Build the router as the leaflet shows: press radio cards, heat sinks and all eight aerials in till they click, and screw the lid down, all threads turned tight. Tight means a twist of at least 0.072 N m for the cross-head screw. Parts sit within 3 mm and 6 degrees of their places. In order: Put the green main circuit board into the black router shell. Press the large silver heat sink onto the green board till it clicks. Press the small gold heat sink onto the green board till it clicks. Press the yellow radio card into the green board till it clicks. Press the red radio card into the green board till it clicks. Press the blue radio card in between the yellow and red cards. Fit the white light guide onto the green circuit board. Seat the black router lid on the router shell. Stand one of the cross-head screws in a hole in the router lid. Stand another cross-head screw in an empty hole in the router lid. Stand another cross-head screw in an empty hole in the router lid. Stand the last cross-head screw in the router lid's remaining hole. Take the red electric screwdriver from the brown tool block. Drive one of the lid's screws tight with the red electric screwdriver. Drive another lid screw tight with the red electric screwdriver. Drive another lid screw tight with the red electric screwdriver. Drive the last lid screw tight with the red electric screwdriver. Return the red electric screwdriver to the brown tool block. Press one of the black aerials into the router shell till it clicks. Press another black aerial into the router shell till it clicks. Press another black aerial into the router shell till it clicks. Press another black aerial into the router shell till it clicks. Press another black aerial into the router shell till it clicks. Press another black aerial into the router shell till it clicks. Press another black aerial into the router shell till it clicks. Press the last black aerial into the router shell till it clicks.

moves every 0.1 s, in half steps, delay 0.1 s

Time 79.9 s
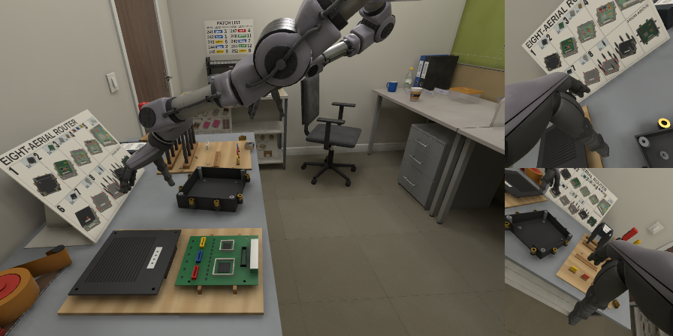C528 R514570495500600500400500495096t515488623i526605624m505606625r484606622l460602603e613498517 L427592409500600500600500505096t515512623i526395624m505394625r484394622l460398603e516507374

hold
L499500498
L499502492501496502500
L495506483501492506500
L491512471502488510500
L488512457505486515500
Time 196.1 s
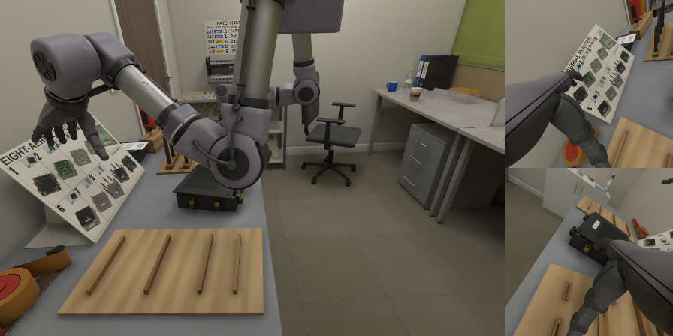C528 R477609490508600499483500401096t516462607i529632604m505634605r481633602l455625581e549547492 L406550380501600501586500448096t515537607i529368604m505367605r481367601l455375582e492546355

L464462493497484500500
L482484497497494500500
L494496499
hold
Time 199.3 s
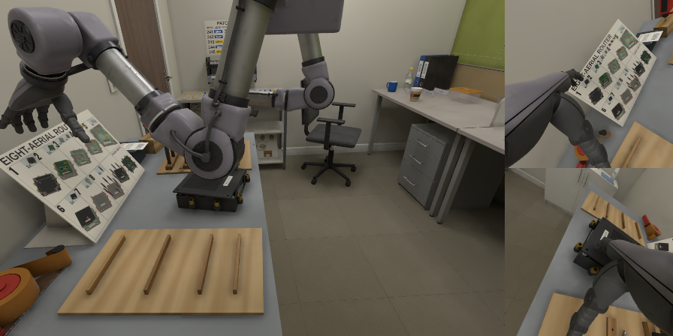C528 R486607475509599510482511402096t516462607i529632604m505635604r481633602l455625581e554545465 L401545379500600499589500455096t515537607i529368604m505367605r481367601l455375582e485545359

R495502509m500495503
R496502508503498500500
R496502508503498500500
R498502507503496498500m500495503
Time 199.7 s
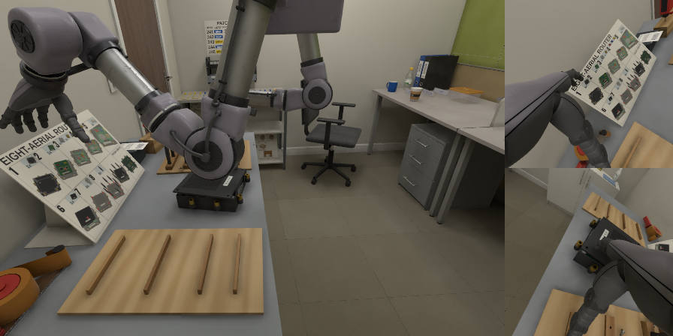C528 R485607477508599510484511402096t516462607i529632604m505634604r481633602l455625581e554545467 L401545379500600499589500455096t515537607i529368604m505367605r481367601l455375582e485545359

R498502507
R498504504
hold
R500504503503500500500m500495504
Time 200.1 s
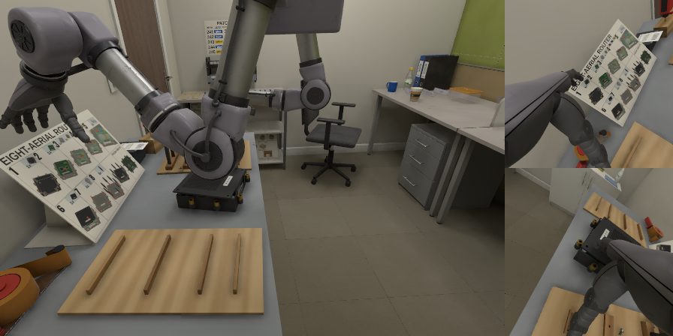C528 R484607477509599510486511402096t516462607i529632604m505634604r481633602l455625581e553546467 L401545379500600499589500455096t515537607i529368604m505367605r481367601l455375582e485545359

hold
Rm500494504
R500502503 L503502500
R496498508502500499500 L515518503500506500500
R491494515499502498500 L533538507502514499500
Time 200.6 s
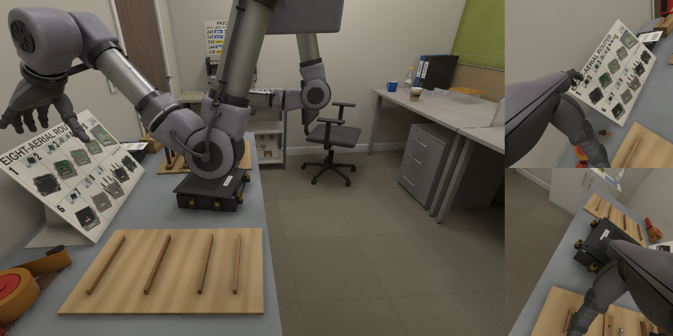C528 R484607477508599510486511402096t516462607i529632604m505633606r481633602l455625581e553546469 L401546379500600499589500454096t515537607i529368604m505367605r481367601l455375582e487546359

R486500521497502500500 L554560510502530499500
R480510526493500501500m500502499 L571578512502544499500
R477514529490500500500m500504497 L581586515503552498500
R476514531493502501500m500503498 L583590518505556496500
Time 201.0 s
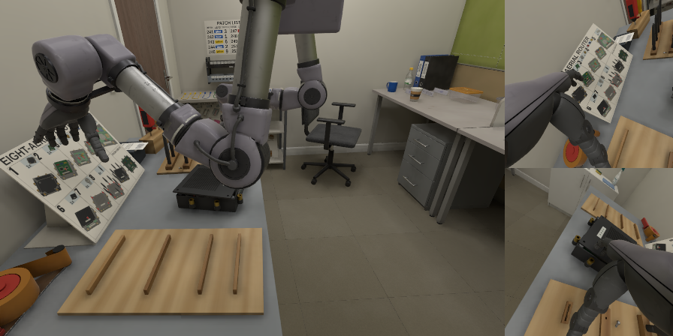C528 R481608482509599505486506401096t516462607i529632604m505631607r481633602l455625581e550547479 L415560382501600500574499433096t515537607i529368604m505367605r481367601l455375582e504547350

R478516527494502502500m500502499 L585594517505560496500
R483518521494502502500 L586594516503560498500
R492520512m500497502 L584592515503558498500
R497520505m500495504 L585594517502556496500
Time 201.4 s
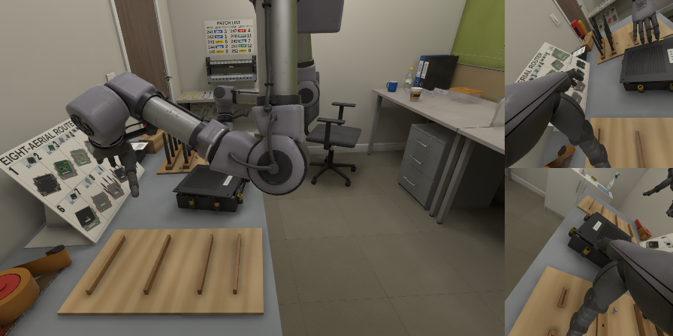C528 R476611487507600499485500401096t516462607i529632604m505639602r481633602l455625581e547548488 L434581385503600501537499407096t515537607i529368604m505367605r481367601l455375582e517546347

R500514500m500492505 L584590515502554496500
Rm500491507 L581588515502554496500
R502510499m500489509 L567574513500546497500
Rm500488509 L550558511500536497500
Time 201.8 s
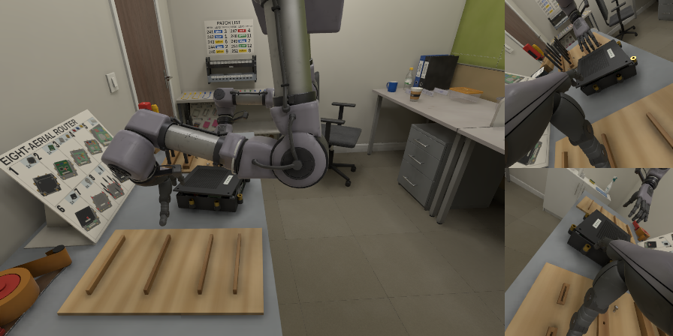C528 R476612487506600497485498401096t516462607i529632604m505640600r481633602l455625581e547548489 L452601389506600500496500400096t515537607i529368604m505367605r481367601l455375582e524547357

Rm500487510 L529546505499524498500
Rm500485511 L510534500499510498500
Rm500484511 L502528499
Rm500483511 L502524499
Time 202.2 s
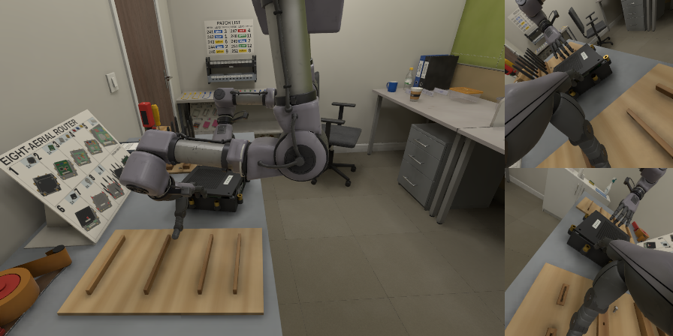C528 R476612487506600496486497401096t516462607i529632604m505639601r481633602l455625581e547548489 L458611390507600499481500402096t515537607i529368604m505367605r481367601l455375582e524548361

Rm500482511 L500514500
Rm500481511
Rm500481512
Rm500480512 L502500499
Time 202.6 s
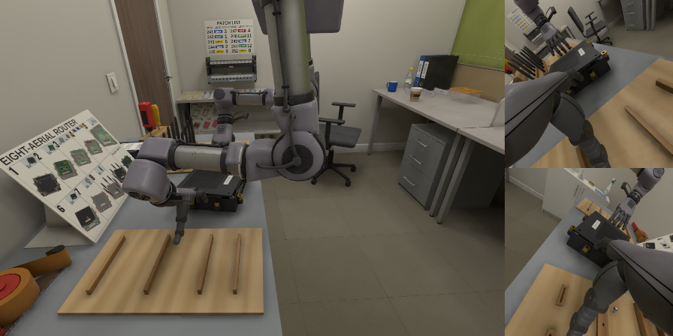C528 R476612487506600495486496401096t516462607i529632604m505637603r481633602l455625581e547548489 L458613390507600499481500402096t515537607i529368604m505367605r481367601l455375582e524548361

Rm500479512
Rm500479512
R504510505m500478512
R504506505m500478512
R504504505m500478511
R505504506m500479510
